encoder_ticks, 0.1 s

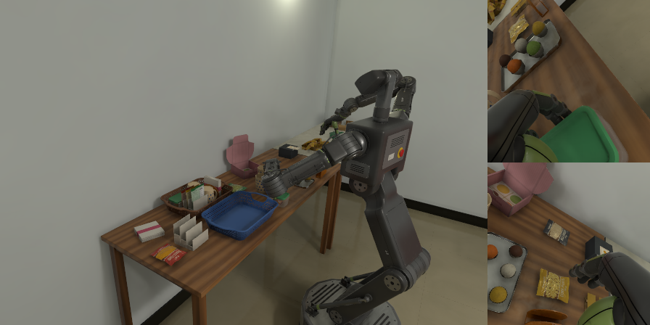R joints -21 127 21 128 78 -46 68, 433 -269 315, 0 0 -100, 100 0 0, 96, tips 15 -12 123, 21 106 124, 4 106 125, -13 107 122, -28 104 102. L joints 43 50 -63 104 75 -54 -32, 425 155 57, 3 6 -100, -28 96 5, 85, tips 15 4 124, 23 -96 125, 7 -96 126, -10 -42 62, -22 -40 56. Torso joints 465. Base. Camera -585 1319 830, 70 -62 -36, -66 -75 2
1814,3493,2283,3510,2940,1530,2825,96,15,-12,123,21,106,124,4,106,125,-13,107,122,-28,104,102,2539,2621,1327,3232,2899,1430,1679,85,15,4,124,23,-96,125,7,-96,126,-10,-42,62,-22,-40,56,465,0,0,2048

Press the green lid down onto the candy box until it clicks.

1814,3493,2283,3510,2940,1530,2826,96,15,-12,123,21,106,124,4,106,125,-13,107,122,-28,104,102,2538,2623,1332,3228,2917,1432,1668,85,15,3,124,23,-97,125,6,-96,126,-10,-41,64,-22,-40,58,465,0,0,2048
